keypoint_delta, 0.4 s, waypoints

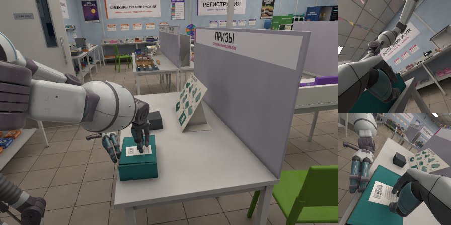R -138 505 816, 2 100 0, 10 0 100, 28, tips 21 34 153, 30 82 154, 6 82 154. L -274 569 826, 39 62 -69, -31 79 53, 18, tips 22 -38 153, 29 -77 155, 6 -77 155. Base. Camera 1400, -1 39 92, 100 3 0

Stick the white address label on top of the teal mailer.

R501501499497500502498499502t500501500i500500500m500500500 L516501501502497497500504502t500501500i500501499m500500500
